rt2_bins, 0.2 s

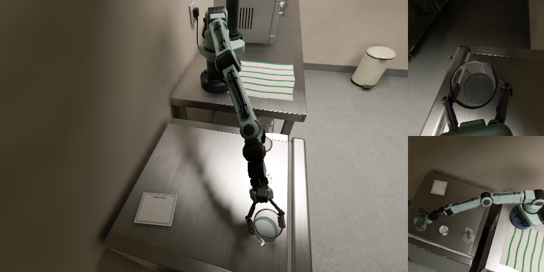R 638 -246 66, 69 -24 -68, -33 -94 0, 69. Camera 714 -428 621, -60 27 -76, 48 87 -7

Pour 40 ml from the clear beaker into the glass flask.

0 119 130 143 127 128 138 87
